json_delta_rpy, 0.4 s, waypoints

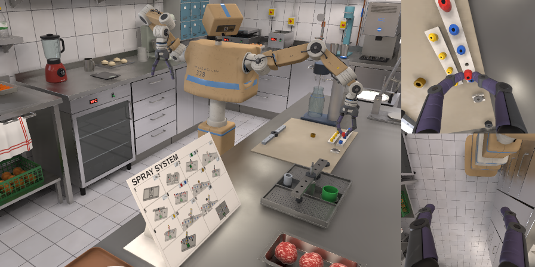R 287 -192 289, 0 0 -100, 0 100 0, 126, tips 0 -74 146, 0 74 147. L -20 755 68, 8 -2 -100, 26 97 0, 12, tips 0 15 145, 0 -14 146. Base. Camera 1766 1066 774, -76 -51 -40, -56 83 1

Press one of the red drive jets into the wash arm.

{"right": {"position": {"x": 0.6, "y": 0.0, "z": -0.1}}, "left": {"position": {"x": 114.0, "y": 10.7, "z": 76.2}, "rotation": {"roll": 2.9, "pitch": 11.5, "yaw": 14.1}, "grip": 0.00, "thumb": {"thumb_x": 0.0, "thumb_y": -20.1, "thumb_z": -9.6}, "index": {"index_x": 0.0, "index_y": 30.6, "index_z": -16.6}}}
